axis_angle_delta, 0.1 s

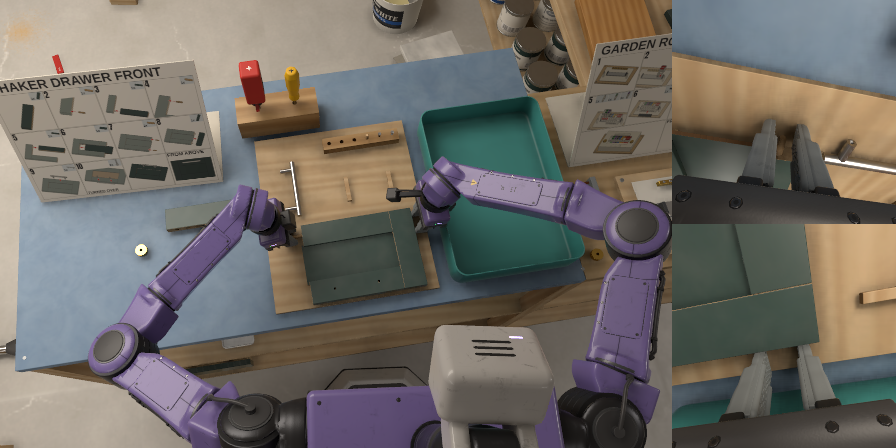R 506 -74 888, -2 11 -99, 99 13 0, 29. L 481 219 886, 4 -28 -96, 99 13 0, 19. Base. Camera 86 125 2066, 33 -1 -94, -4 -100 0

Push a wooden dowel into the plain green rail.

right position: 0.0 0.0 0.0
left position: -0.3 2.3 0.1; rotation: 0.98 0.22 0.00 2.0
base: 0.0 0.0 0.0
